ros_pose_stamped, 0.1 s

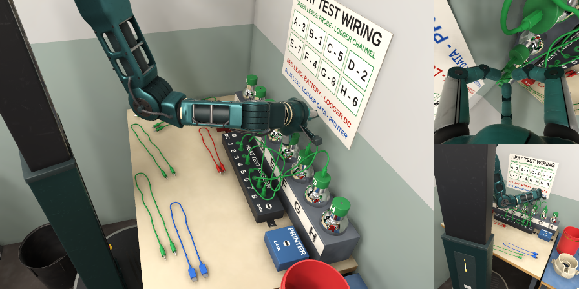R 507 -229 248, 59 41 -69, -79 48 -38, 21, tips 0 -19 136, 16 9 137, -16 9 136. Base. Camera -55 -745 797, 39 65 -65, 86 -51 1
pose: {position: {x: 0.5067, y: -0.2288, z: 0.2475}, orientation: {x: -0.509, y: 0.767, z: 0.010, w: 0.391}}
gripper: {position: 0.0206}
thumb: {thumb_x: 0.0000, thumb_y: -0.0187, thumb_z: 0.1363}
index: {index_x: 0.0162, index_y: 0.0094, index_z: 0.1367}
middle: {middle_x: -0.0160, middle_y: 0.0092, middle_z: 0.1360}
base: {forward: 0.0000, left: 0.0000, turn_left: 0.000}

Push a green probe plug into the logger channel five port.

pose: {position: {x: 0.4835, y: -0.2217, z: 0.2654}, orientation: {x: -0.594, y: 0.733, z: -0.033, w: 0.329}}
gripper: {position: 0.0212}
thumb: {thumb_x: 0.0000, thumb_y: -0.0189, thumb_z: 0.1368}
index: {index_x: 0.0163, index_y: 0.0095, index_z: 0.1366}
middle: {middle_x: -0.0157, middle_y: 0.0095, middle_z: 0.1361}
